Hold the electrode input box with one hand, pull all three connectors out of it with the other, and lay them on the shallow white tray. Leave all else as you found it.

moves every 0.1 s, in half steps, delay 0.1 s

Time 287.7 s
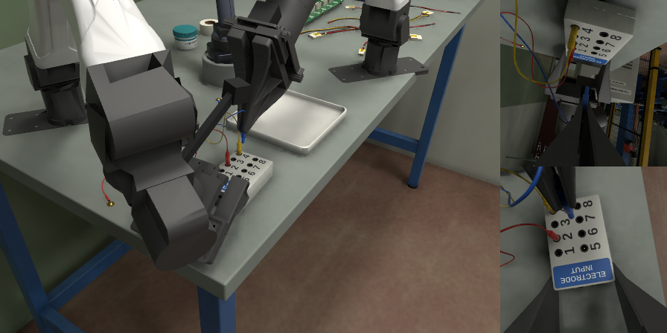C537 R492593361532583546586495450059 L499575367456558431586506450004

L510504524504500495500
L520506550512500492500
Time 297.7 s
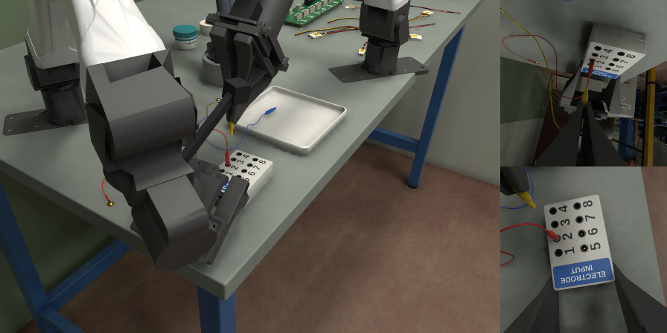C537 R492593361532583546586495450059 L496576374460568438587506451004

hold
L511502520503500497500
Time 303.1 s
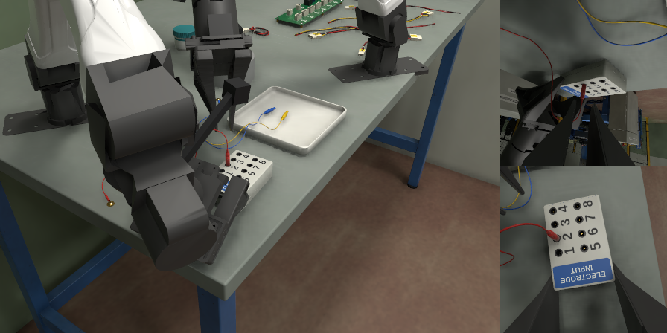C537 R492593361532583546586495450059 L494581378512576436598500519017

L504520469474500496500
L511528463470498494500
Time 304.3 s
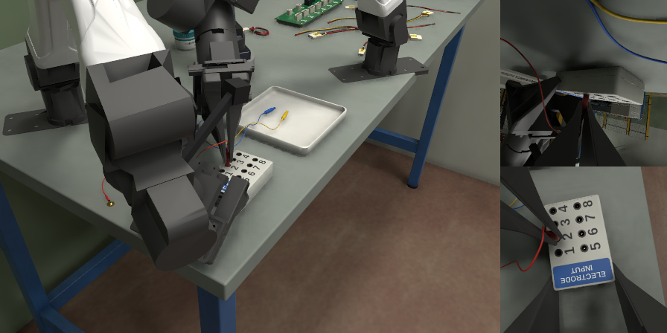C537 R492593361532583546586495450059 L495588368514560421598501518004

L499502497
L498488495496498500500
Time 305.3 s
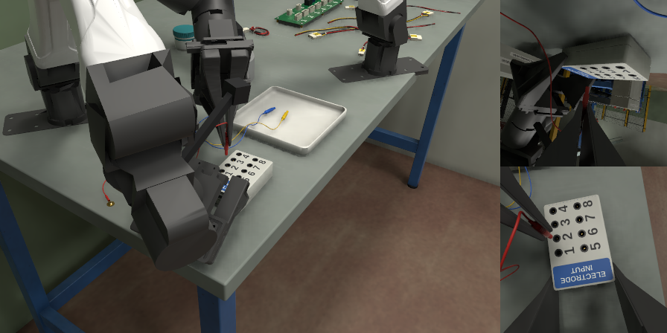C537 R492593361532583546586495450059 L494578367514553417598504519004

L505500498
hold
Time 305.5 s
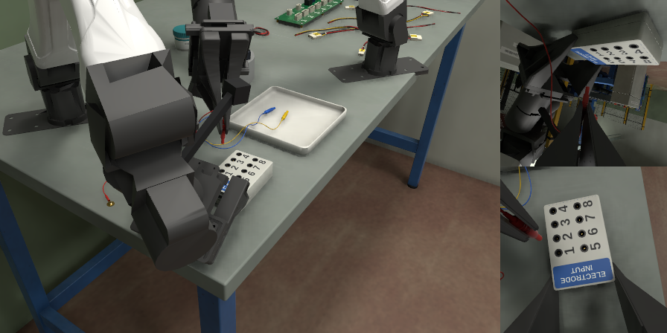C537 R492593361532583546586495450059 L494576367513552415598506519004

hold
hold
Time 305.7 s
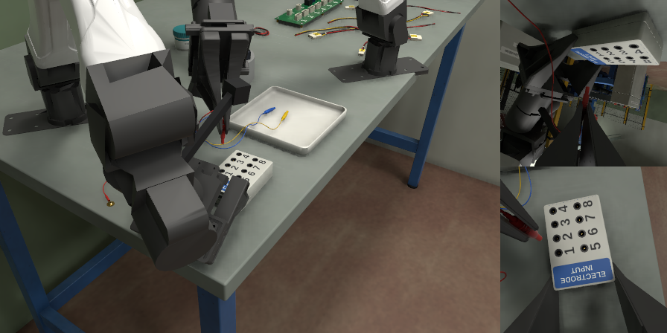C537 R492593361532583546586495450059 L494576367513552416598506519004

hold
R473574465476492520500 L510500524504500495500
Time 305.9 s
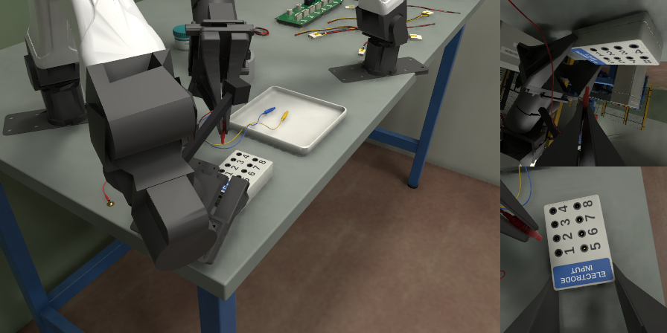C537 R492593361532583546586495450059 L494576367513552415598506519004

R478560469480494518500 L517500548510504496500
R481542477486496512500 L535504571522510494500
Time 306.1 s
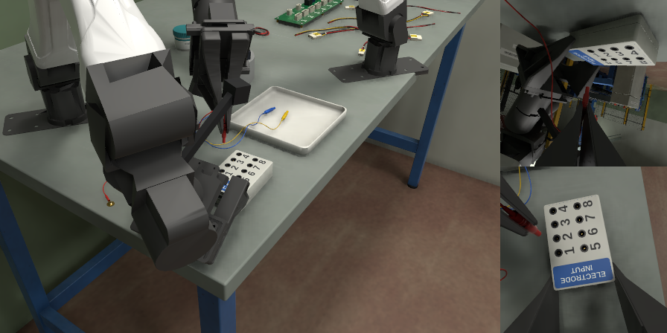C537 R493592361532583546586495450059 L495576369514553416598505519004

R489526489491498507500 L551504575530514495500
R496514494494498504500 L559504577536516498500
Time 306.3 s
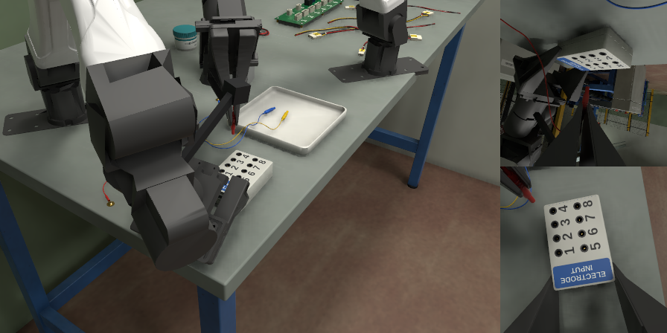C537 R492592361532583546586495450059 L498577375512559420599501516004

R497506497497500501515 L560504570538518498500
R495506496497500501500 L555506560538516498500
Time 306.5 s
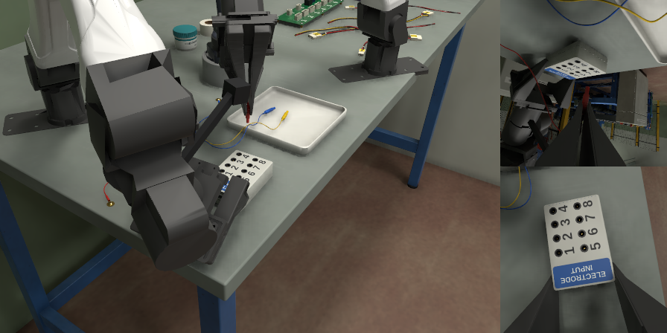C537 R493592361532582547586495450060 L504577383508568428599499510004

L545510553538516496500
L536514550538518496500
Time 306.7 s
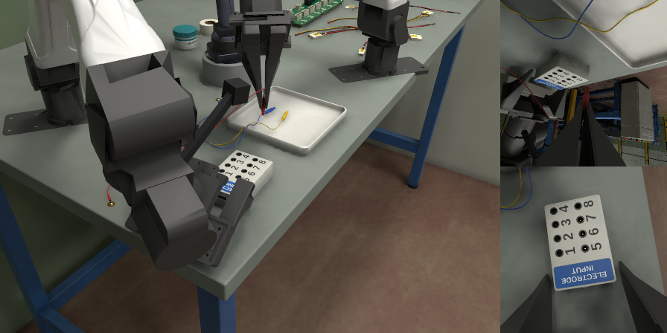C537 R492592361532582547586495450074 L509578388505577436600497505004

L532518548538518496500
L528516546538518498500
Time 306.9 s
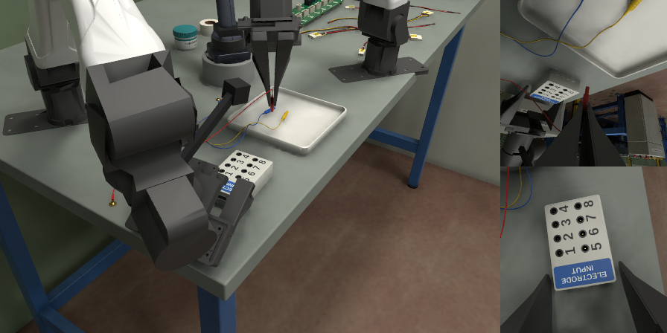C537 R492592362532582547586495450074 L512579392503584446600495498004

R500502496 L526514548538518498500
R501482498 L524512547538518498500
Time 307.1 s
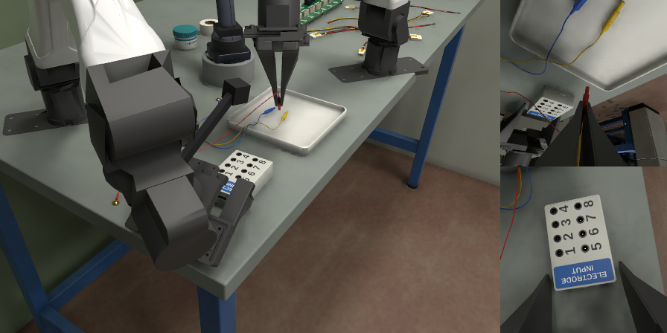C537 R493592362532582547586495450074 L514581397501590457600495492004

R501458498 L525512545538518498500
R503428503 L524514540539518499500
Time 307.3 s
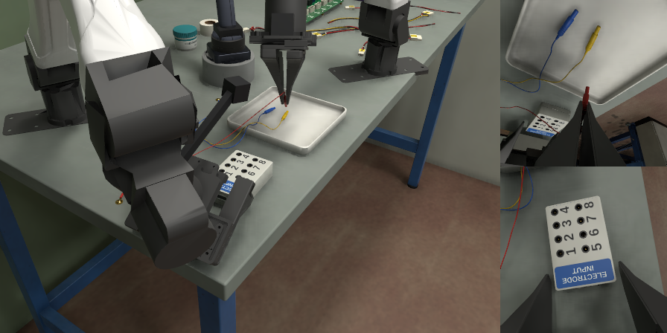C537 R493590362532582547586495450074 L517582401500595469599495485004

R504412506 L525516539538518498500
R505414509 L521526533538516498500
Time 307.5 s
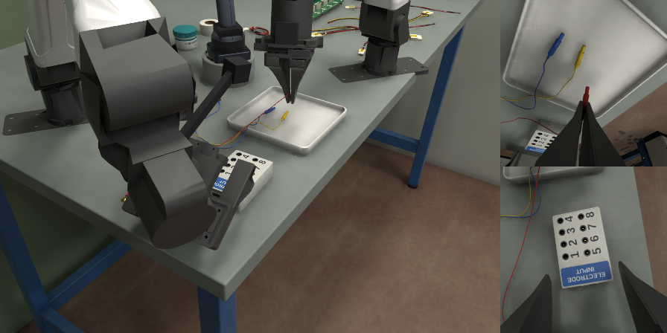C537 R493583362532582547586495450074 L519584405499598481598497479004

R504430506 L514536528535516499500
R502456505 L506542516529514499500
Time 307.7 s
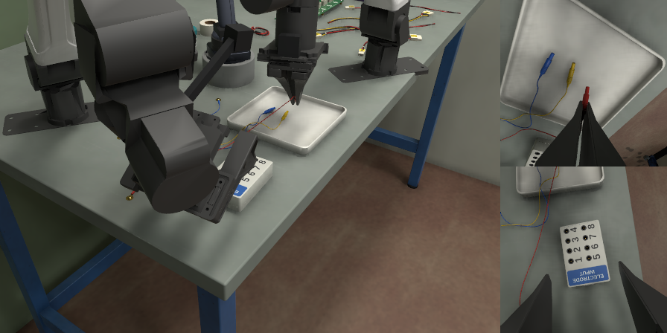C537 R494575363532583546586494450074 L521586408499600493596499474004

L502538510522510498500
L500526504513506499500
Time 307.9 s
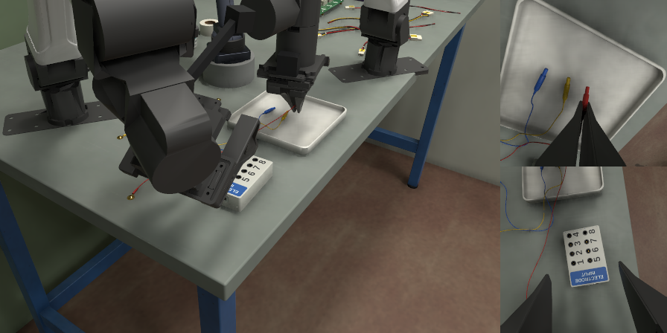C537 R494572363532583546586495450074 L522590410500600502595501469004

hold
hold
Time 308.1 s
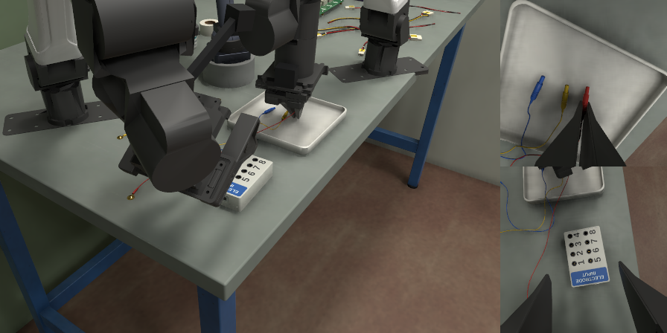C537 R494572363532583547586495450074 L522592410500600506595502468004

L501504498502500501512
hold
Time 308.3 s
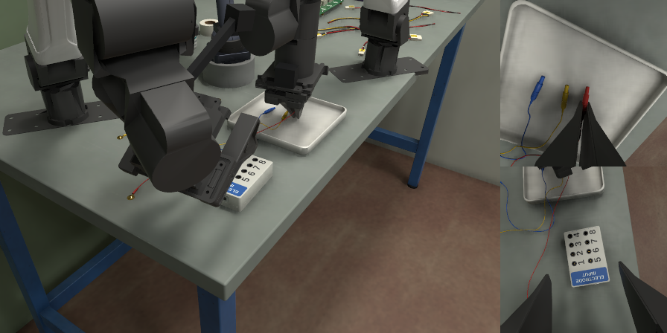C537 R494572363532583547586495450074 L522592410500600506595502468004

hold
L498502499
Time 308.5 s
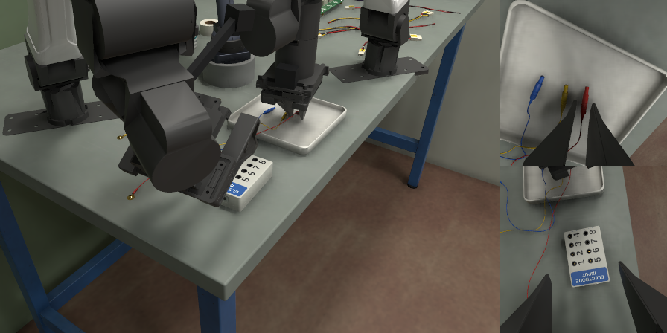C537 R494572363532583547586495450074 L522592410499600506595502468016

L498498499
L499478497
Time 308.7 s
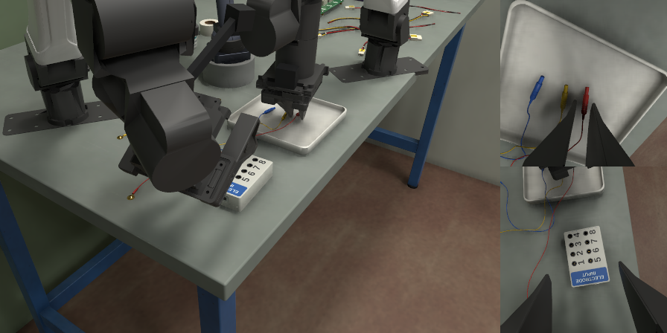C537 R494572363532583547586495450074 L522592411500600506595502468016

L500452496500500500523
L499420497
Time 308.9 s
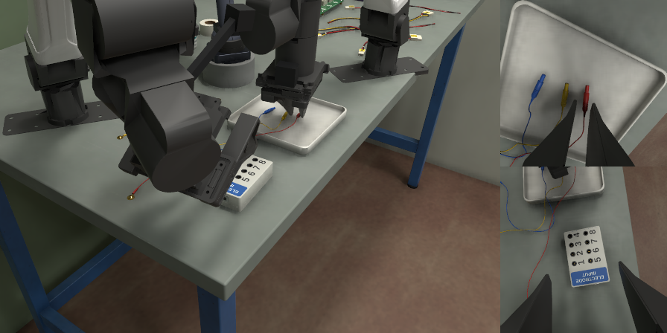C537 R494572363532583547586495450074 L522590410500600507595502468027

L497398501497500501500
L500402500
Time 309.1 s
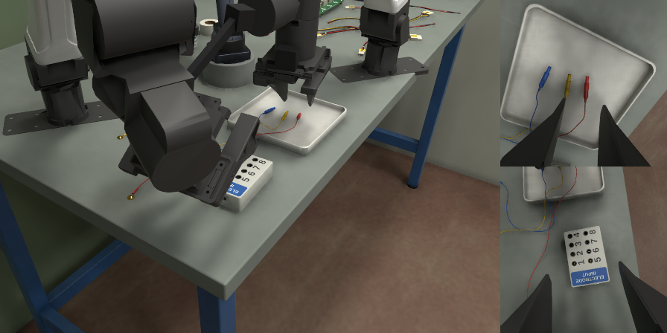C537 R494572363532583547586495450074 L522583410500600507595502467039

L501424503
L501458503
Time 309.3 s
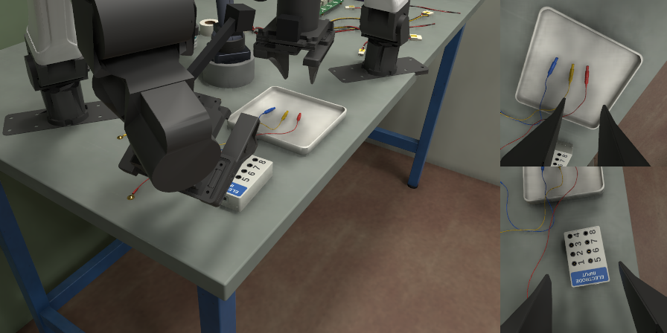C537 R494572363532583547586495450074 L522574410500600506595502468039

L501480503
hold
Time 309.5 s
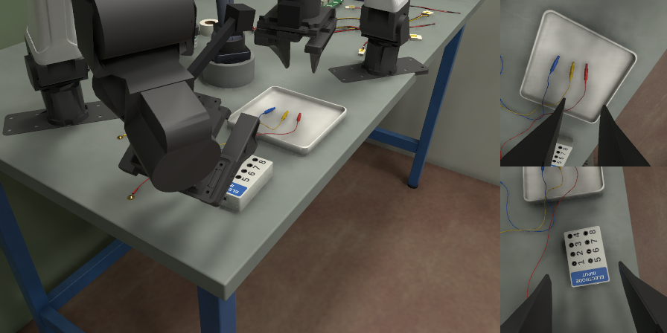C537 R494572363532583547586495450074 L522571411500600506595502468039

hold
hold
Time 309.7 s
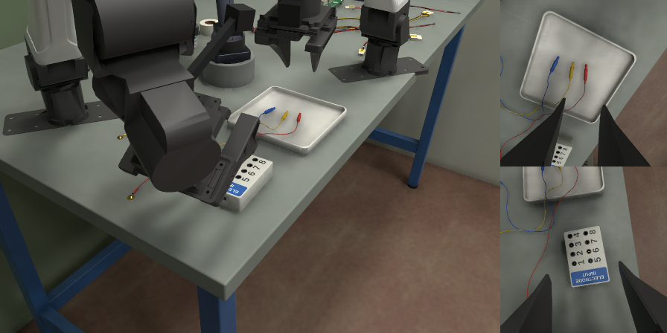C537 R494572363532583547586495450074 L522571411500600506595502468039

hold
hold
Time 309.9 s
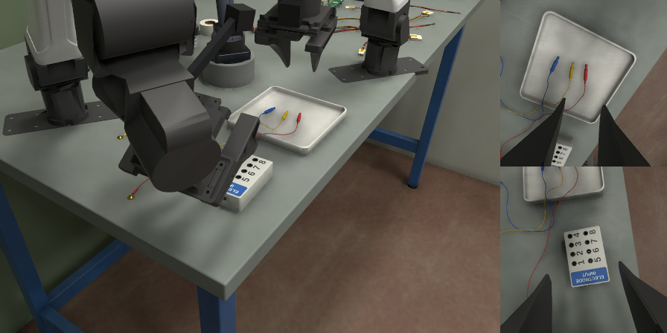C537 R494572363532583547586495450074 L522571411500600506595502468039

hold
hold
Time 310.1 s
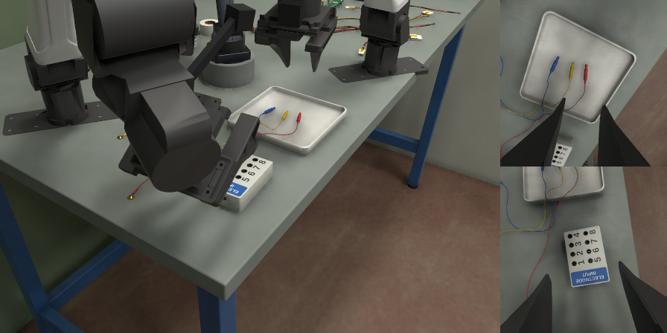C537 R494572363532583547586495450074 L522571411500600506595502468039

hold
hold
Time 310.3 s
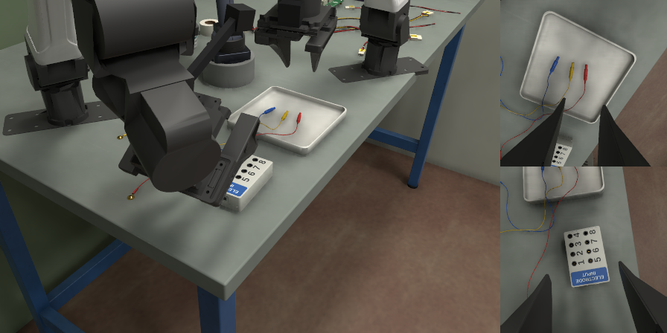C537 R494572363532583546586495450074 L522571411500600506595502468039

hold
hold
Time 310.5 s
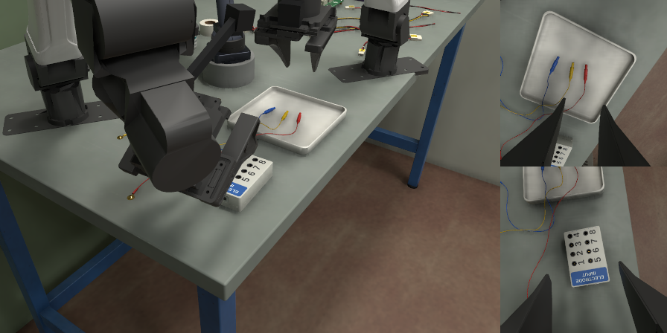C537 R494572363532583546586495450074 L522571411500600506595502468039

hold
hold
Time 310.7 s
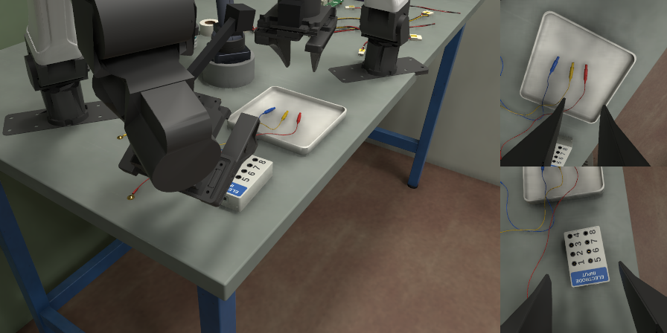C537 R494572363532583546586495450074 L522571411500600506595502468039

hold
hold
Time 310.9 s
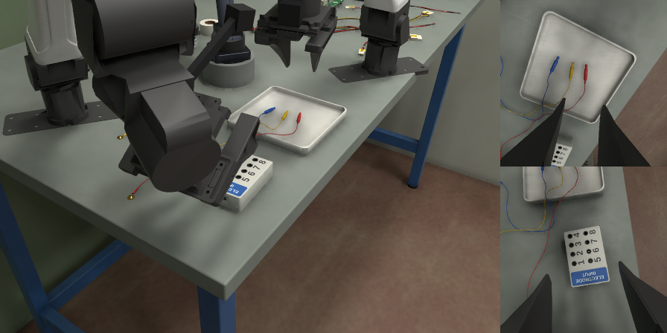C537 R494572363532583546586495450074 L522571411500600506595502468039

done
